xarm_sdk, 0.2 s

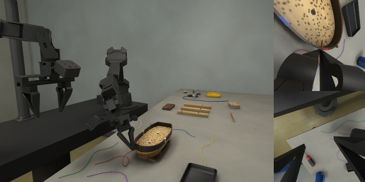R 312 -173 203, 1 -2 -100, 0 100 -2, 66. L 459 10 54, 50 -8 -86, 66 -61 44, 1. Camera 798 -468 355, -54 82 -19, 83 55 -1
right.set_servo_cartesian([312.3, -173.3, 202.8, -178.7, 0.3, -179.9])
right.set_gripper_position(850)
left.set_servo_cartesian([458.6, 9.8, 54.4, 152.9, -14.4, 54.5])
left.set_gripper_position(16)

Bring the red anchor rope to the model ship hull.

right.set_servo_cartesian([312.3, -173.3, 202.8, -178.8, 0.4, -179.8])
left.set_servo_cartesian([457.6, 10.1, 53.8, 153.3, -14.4, 54.2])
left.set_gripper_position(167)
